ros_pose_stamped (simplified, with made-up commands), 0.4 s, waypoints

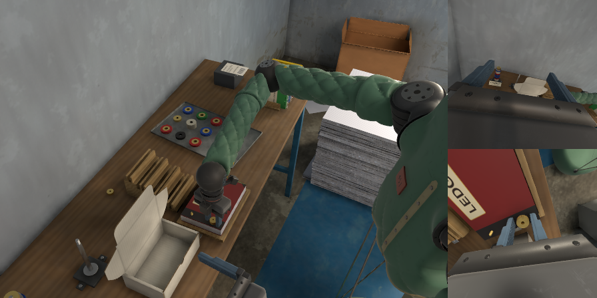R 633 -141 64, 0 -1 -100, -83 55 0, 33. L 629 323 507, 88 -48 -7, -47 -88 12, 110. Base. Camera 543 626 1116, 5 -72 -69, -100 -6 -1
right_pose: {position: {x: 0.6328, y: -0.1412, z: 0.0637}, orientation: {x: 0.473, y: -0.881, z: 0.004, w: 0.003}}
right_gripper: {position: 0.0327}
left_pose: {position: {x: 0.6294, y: 0.3229, z: 0.5065}, orientation: {x: 0.719, y: -0.137, z: 0.648, w: 0.208}}
left_gripper: {position: 0.1100}
base: {forward: 0.0000, left: 0.0000, turn_left: 0.000}

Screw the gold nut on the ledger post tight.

right_pose: {position: {x: 0.6328, y: -0.1410, z: 0.0633}, orientation: {x: 0.473, y: -0.881, z: 0.004, w: 0.003}}
right_gripper: {position: 0.0000}
